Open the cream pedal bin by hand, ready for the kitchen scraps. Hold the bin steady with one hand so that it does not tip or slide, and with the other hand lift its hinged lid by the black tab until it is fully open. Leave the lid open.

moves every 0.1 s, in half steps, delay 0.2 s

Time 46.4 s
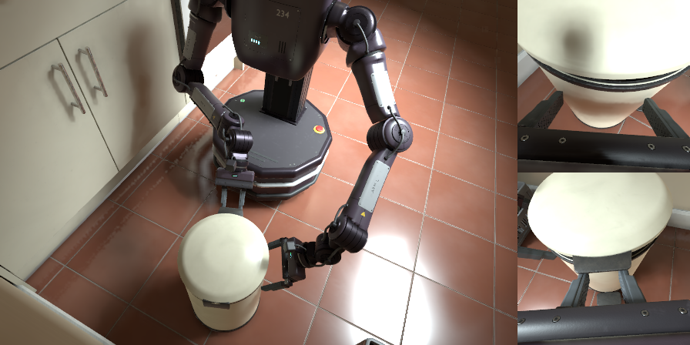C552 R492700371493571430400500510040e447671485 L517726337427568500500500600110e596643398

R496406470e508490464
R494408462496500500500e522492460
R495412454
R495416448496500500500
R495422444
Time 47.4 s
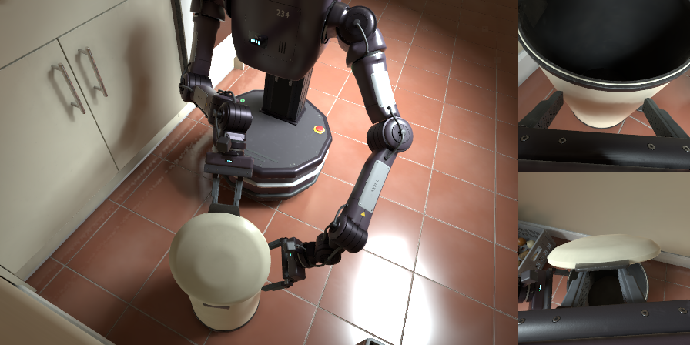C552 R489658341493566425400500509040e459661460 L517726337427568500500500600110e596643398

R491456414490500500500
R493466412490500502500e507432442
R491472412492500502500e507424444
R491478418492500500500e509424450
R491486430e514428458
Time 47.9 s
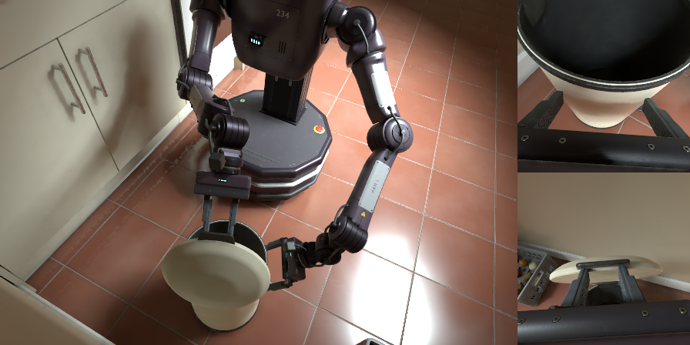C552 R487648317492561421400500509040e461643443 L517726337427568500500500600110e596643398

R493492444494500500500
R495496456
R494498470496500500500
R496498482
R496500494
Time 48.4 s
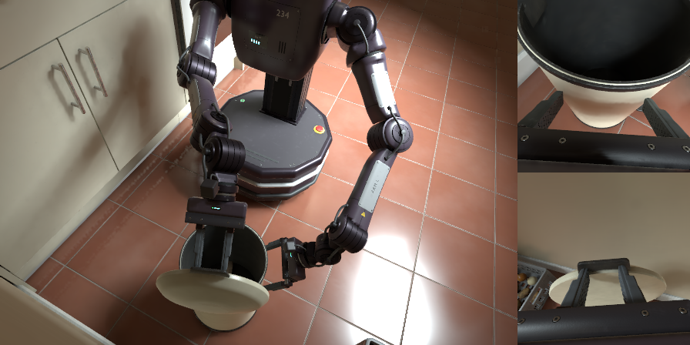C552 R486647304492558419400500509040e466628435 L517726337427568500500500600110e596643398

hold
hold
hold
R502498522500500500505 L498494502
R503498544500500500519 L504492502
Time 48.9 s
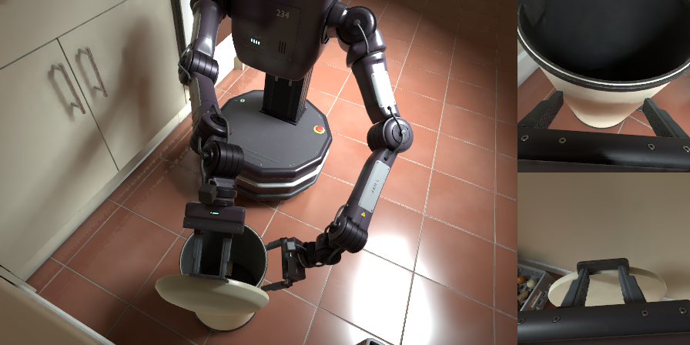C552 R485647303492558419400500509040e467626435 L517726337427568500500500600110e596643398

R503498570502500500500 L518484502
R507500588506500500540 L538474502
R509502596514500498540 L554464501
R509502594518500498540 L562458501
R507500582518500498540 L558462503
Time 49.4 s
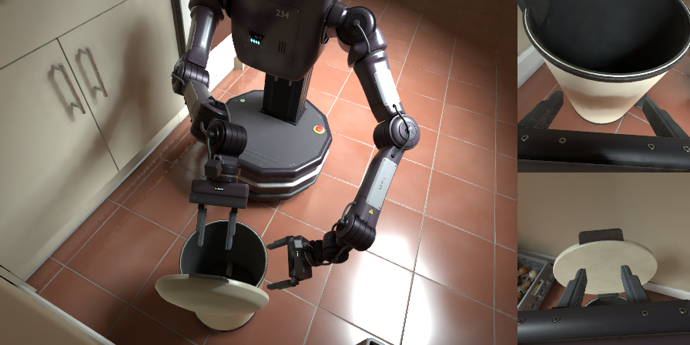C552 R487647322493562422400500509061e459643444 L524721337427568500501501600110e603640399

R503502566514500498535 L546470503
R501502548510502500500 L532478502
R502500534508502500500 L524484502
R502498520 L512490500
hold
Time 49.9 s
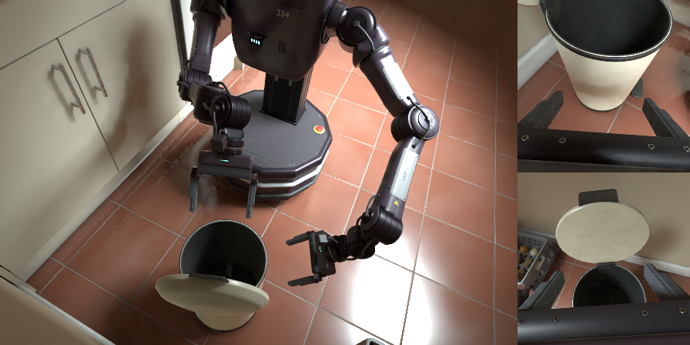C552 R488648338493570429400500510110e461651449 L536714337427568500501500600110e612635402

L498498502
hold
hold
hold
hold
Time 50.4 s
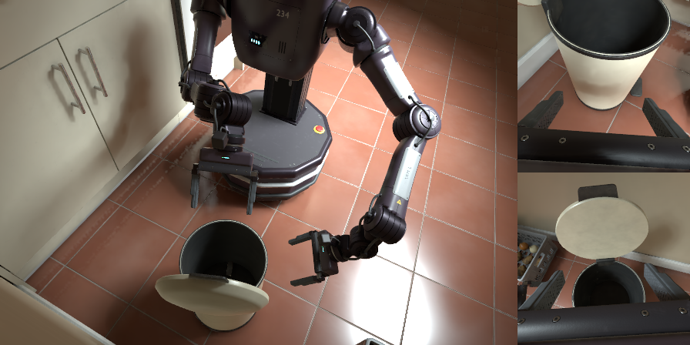C552 R489648339493571430400500510110e462651450 L537714337427568500501500600110e612635402

hold
hold
hold
hold
hold
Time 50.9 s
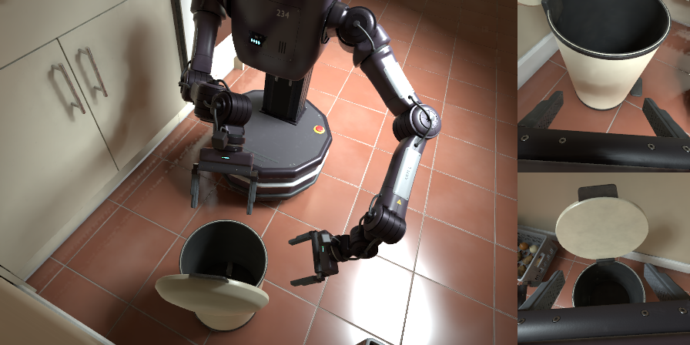C552 R489648339493571430400500510110e462651449 L537714337427568500501500600110e612635402

done
